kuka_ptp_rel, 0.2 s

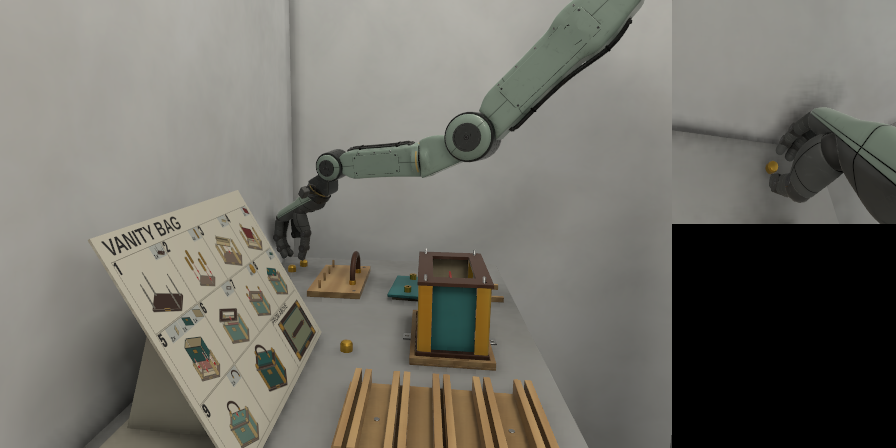R joints 3 37 48 -8 -49 13, 814 -38 54, -1 0 -100, 98 -22 -1, 32, tips 20 31 149, 31 82 150, 8 82 150, -13 49 80. Torso joints 758. Base. Camera 122 1089 373, 44 -88 -18, -89 -45 -1

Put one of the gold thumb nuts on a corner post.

PTP_REL {A1 0.05, A2 1.50, A3 -3.09, A4 -0.16, A5 1.60, A6 0.23}
GRIP(31.6)
